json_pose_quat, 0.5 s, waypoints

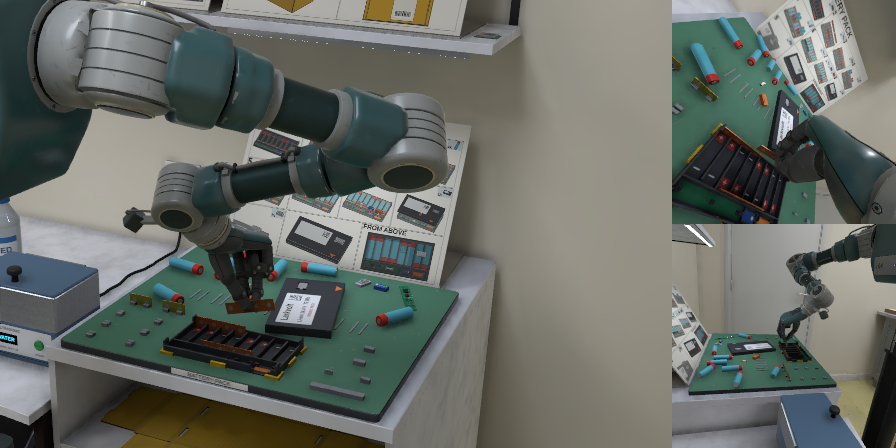R 378 -144 79, 4 -30 -95, 100 -1 4, 0, tips 15 42 124, 23 53 125, 7 53 125, -10 41 56, -22 41 51. Base. Camera -780 -726 677, 88 34 -34, 37 -93 4
{"arm": {"position": [0.378, -0.144, 0.079], "rotation": [0.121, 0.704, 0.694, -0.094], "gripper": 0.000, "thumb": [0.015, 0.042, 0.124], "index": [0.023, 0.053, 0.125], "middle": [0.007, 0.053, 0.125], "ring": [-0.010, 0.041, 0.056], "little": [-0.022, 0.041, 0.051]}, "base": [0.000, 0.000, 0.000]}

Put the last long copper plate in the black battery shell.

{"arm": {"position": [0.380, -0.180, 0.072], "rotation": [0.146, 0.702, 0.688, -0.115], "thumb": [0.017, 0.057, 0.117], "index": [0.022, 0.045, 0.122], "middle": [0.006, 0.045, 0.121], "ring": [-0.010, 0.043, 0.056], "little": [-0.022, 0.042, 0.051]}}
